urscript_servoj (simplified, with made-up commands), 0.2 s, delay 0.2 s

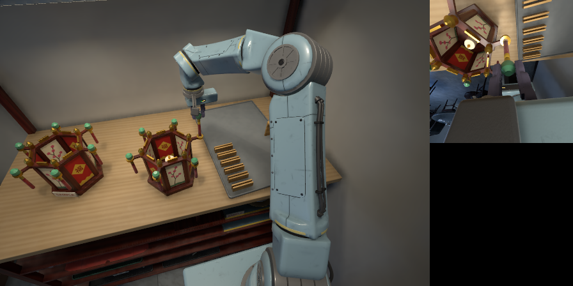R joints 20 38 47 87 -52 80 5, 599 83 287, 0 0 -100, 8 -100 0, 21. Torso joints 578. Base. Camera 18 164 747, 67 -18 -72, -25 -97 0
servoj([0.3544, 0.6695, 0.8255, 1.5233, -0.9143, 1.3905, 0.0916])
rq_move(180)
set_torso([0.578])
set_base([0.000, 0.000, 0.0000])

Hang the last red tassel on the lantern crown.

servoj([0.3580, 0.7385, 0.8245, 1.5971, -0.9504, 1.2622, 0.2018])
rq_move(253)
